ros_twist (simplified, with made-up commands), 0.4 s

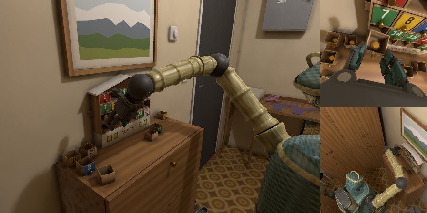R 771 -12 146, 58 -27 -77, -42 -91 0, 49. Camera 368 634 468, 30 -90 -32, -94 -33 3

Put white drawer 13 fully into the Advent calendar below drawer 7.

twist: {linear: {x: 0.007, y: -0.002, z: -0.001}, angular: {x: 0.00, y: 0.00, z: 0.00}}
gripper: {position: 0.037}
